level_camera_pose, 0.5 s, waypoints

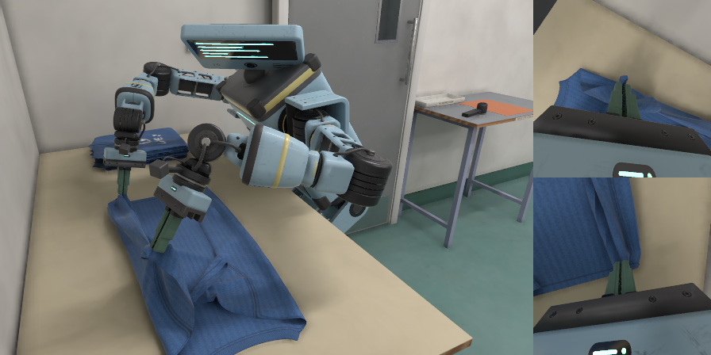R -429 511 1050, -14 95 -26, -86 -25 -45, 2. L -201 412 617, -44 82 -37, -64 0 76, 4. Base. Camera 572, 0 41 91, 100 0 0
R393628513486595474414475455002 L450603404456582463436500576004 B500500500

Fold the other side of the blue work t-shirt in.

R397629515482594471424468443000 L466607412457582463436500576006
